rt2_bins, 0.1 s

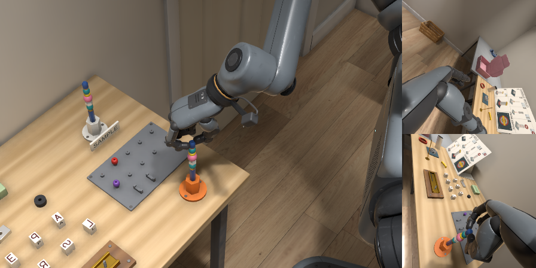R 468 18 153, 0 0 -100, 94 35 0, 0, tips 13 34 107, 25 56 109, 6 44 65, -13 41 58. L 246 505 342, 95 -18 -27, -7 -92 39, 96, tips 17 13 122, 29 -106 123, 6 -107 125, -18 -107 121. Base. Camera 227 724 1099, 19 -60 -77, -95 -30 0

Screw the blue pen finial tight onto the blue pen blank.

0 128 128 128 128 128 121 254 128 128 128 128 128 128 128 129 127 128 128 128 128 128 128 128 128 128 0 128 128 128 128 128 128 128 128 128 128 128 128 128 128 128
